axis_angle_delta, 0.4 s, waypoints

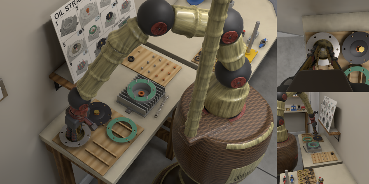R 258 548 35, 18 9 -98, 45 -89 0, 26. Camera -601 755 1329, 56 -32 -77, -47 -88 3

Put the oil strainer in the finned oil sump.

position: 0.0 0.0 -0.2; gripper: 1.0
